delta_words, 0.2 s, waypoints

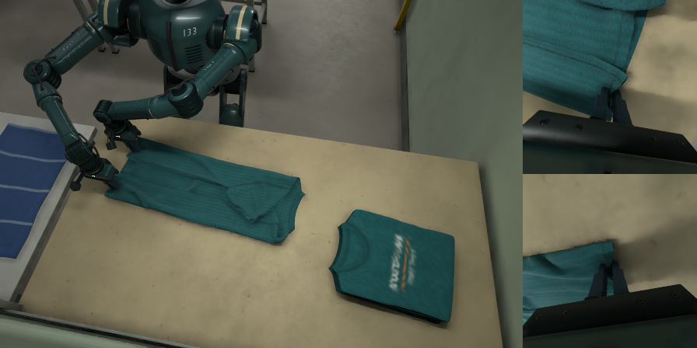R -519 1118 557, 16 99 -4, -95 17 27, 11. L -470 1118 712, 17 98 -6, -95 18 26, 11. Base. Camera 1934, 0 88 48, 100 -1 0

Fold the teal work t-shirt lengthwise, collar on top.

R right 4 down 1 near 1 close 6 L right 4 down 1 near 1 close 5 B500500500
